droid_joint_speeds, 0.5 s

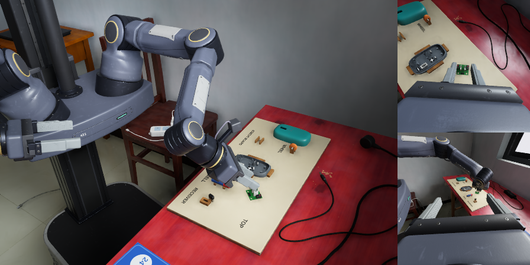R joints 28 21 -9 121 63 76 19, 396 -196 245, 35 91 -21, 93 -31 19, 110. L joints 2 86 50 61 62 -93 117, 656 106 65, 39 59 -71, 84 -55 0, 34. Torso joints 500. Camera 1050 -440 661, -60 57 -56, 71 70 -5

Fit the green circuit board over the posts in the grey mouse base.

[0.00, 0.00, 0.00, 0.00, 0.00, 0.00, 0.00, 0.00, 0.02, 0.02, -0.01, -0.01, -0.01, 0.03, 0.00, 0.69, 0.000]
